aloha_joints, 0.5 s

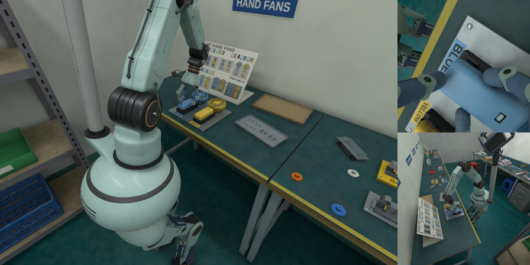R joints -22 28 106 7 62 18, 322 183 61, -43 -1 -90, 90 1 -43, 46, tips 0 -29 145, 29 15 147, -28 15 147. Torso joints 258. Base. Camera -263 -483 572, 56 54 -63, 70 -72 0
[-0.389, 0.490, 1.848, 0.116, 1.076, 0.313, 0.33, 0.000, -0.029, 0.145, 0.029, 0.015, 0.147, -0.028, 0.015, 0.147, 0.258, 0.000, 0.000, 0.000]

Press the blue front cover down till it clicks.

[-0.389, 0.493, 1.848, 0.116, 1.073, 0.313, 0.33, 0.000, -0.033, 0.146, 0.028, 0.016, 0.147, -0.028, 0.016, 0.147, 0.258, 0.000, 0.000, 0.000]
